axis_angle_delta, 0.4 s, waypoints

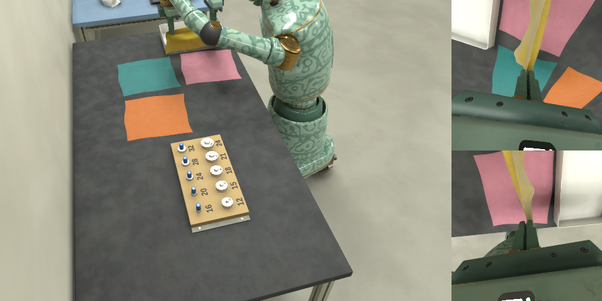R 439 -9 200, 1 1 -100, 34 -94 0, 2. L 619 52 197, -1 0 -100, -33 94 0, 3. Base. Camera 433 1621 1078, -2 -69 -72, -100 3 0

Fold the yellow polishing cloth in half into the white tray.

right position: -0.2 0.0 0.0; rotation: -0.25 0.40 0.88 0.3; gripper: 0.4
left position: -0.1 0.1 0.1; rotation: 0.18 -0.80 0.57 0.4; gripper: 0.5
base: 0.4 -8.5 -4.9
